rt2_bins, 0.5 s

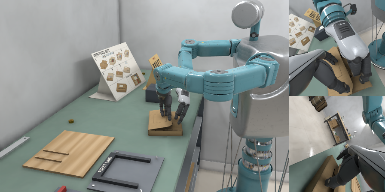R 404 214 52, 30 26 -92, -22 95 19, 49, tips 15 3 125, 15 91 126, 6 44 74. L 453 219 68, -13 19 -97, -31 92 22, 82, tips 15 2 124, 21 -95 126, 4 -95 125. Base. Camera 336 1349 583, 18 -92 -35, -98 -19 -1

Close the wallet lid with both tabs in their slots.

0 126 128 129 128 128 128 119 128 128 128 128 128 128 128 128 128 128 128 126 128 128 128 37 128 128 128 128 128 128 128 128 128 128 128 128
